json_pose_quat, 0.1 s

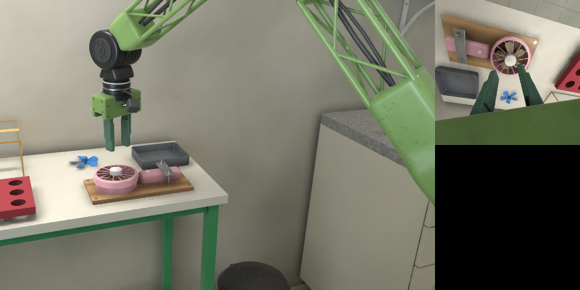R 901 124 933, 0 0 -100, 0 100 0, 38. Camera 47 851 1369, 57 -74 -35, -78 -62 5
{"arm": {"position": [0.901, 0.124, 0.933], "rotation": [0.000, 0.000, -1.000, 0.001], "gripper": 0.038}}

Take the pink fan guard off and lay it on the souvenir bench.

{"arm": {"position": [0.901, 0.125, 0.928], "rotation": [0.000, 0.000, -1.000, 0.000]}}
